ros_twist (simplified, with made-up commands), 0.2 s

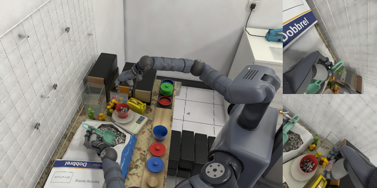R 677 -113 188, 4 4 -100, 93 38 5, 45, tips 15 17 125, 24 76 125, 6 76 125, -10 40 66, -21 39 60. L 689 170 126, 61 -79 3, -60 -43 68, 0, tips 18 -39 124, 23 -54 126, 3 -50 125, -12 -47 121, -27 -47 109. Base. Camera 125 691 1044, 36 -65 -67, -86 -50 3

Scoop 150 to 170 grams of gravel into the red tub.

right_twist: {linear: {x: 0.000, y: 0.000, z: 0.000}, angular: {x: 0.00, y: 0.00, z: 0.00}}
right_gripper: {position: 0.044}
right_thumb: {thumb_x: 0.000, thumb_y: 0.000, thumb_z: 0.000}
right_index: {index_x: 0.000, index_y: 0.000, index_z: 0.000}
right_middle: {middle_x: 0.000, middle_y: 0.000, middle_z: 0.000}
right_ring: {ring_x: 0.000, ring_y: 0.000, ring_z: 0.000}
right_little: {little_x: 0.000, little_y: 0.000, little_z: 0.000}
left_twist: {linear: {x: -0.003, y: -0.025, z: -0.039}, angular: {x: -0.12, y: 0.28, z: -0.07}}
left_gripper: {position: 0.000}
left_thumb: {thumb_x: -0.009, thumb_y: 0.001, thumb_z: -0.005}
left_index: {index_x: 0.000, index_y: 0.000, index_z: 0.000}
left_middle: {middle_x: -0.004, middle_y: -0.012, middle_z: 0.007}
left_ring: {ring_x: 0.000, ring_y: 0.000, ring_z: 0.000}
left_little: {little_x: 0.000, little_y: 0.000, little_z: 0.000}
cmd_vel: {linear: {x: 0.000, y: 0.000}, angular: {z: 0.00}}
